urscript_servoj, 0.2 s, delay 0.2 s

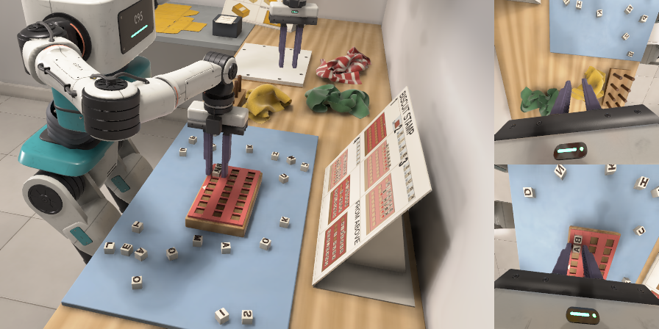R joints 91 44 -95 118 -92 86 -15, 390 -162 57, 0 0 -100, 100 -2 0, 27. L joints 114 40 -103 88 -72 94 -31, 502 226 202, 0 0 -100, -97 -23 0, 27. Torso joints 293. Base. Camera 601 -1035 664, -13 83 -55, 98 19 5
servoj([1.5796, 0.7699, -1.6545, 2.0536, -1.6010, 1.5008, -0.2653]) # right
rq_move(201) # right
servoj([1.9872, 0.7053, -1.7913, 1.5281, -1.2597, 1.6379, -0.5435]) # left
rq_move(201) # left
set_torso([0.293])
set_base([0.000, 0.000, 0.0000])

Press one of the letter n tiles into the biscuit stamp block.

servoj([1.6167, 0.7613, -1.6203, 2.0583, -1.5474, 1.5412, -0.2451]) # right
servoj([1.9861, 0.7048, -1.7917, 1.5272, -1.2600, 1.6374, -0.5441]) # left
set_base([0.000, 0.000, 0.0002])
